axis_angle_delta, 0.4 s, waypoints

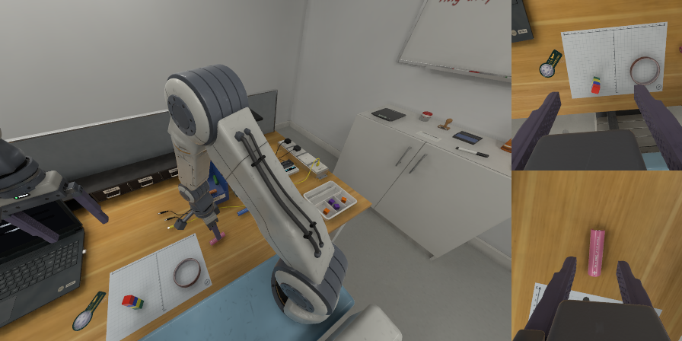R 587 -67 802, -5 -6 -100, -98 -19 6, 44. L 599 202 1055, 0 0 -100, 0 -100 0, 80. Camera 233 -42 1401, 64 -37 -67, -50 -87 0

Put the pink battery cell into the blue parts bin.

right position: -0.2 -0.2 -4.6; rotation: 0.13 0.06 0.99 0.5
left position: 0.0 0.0 0.0
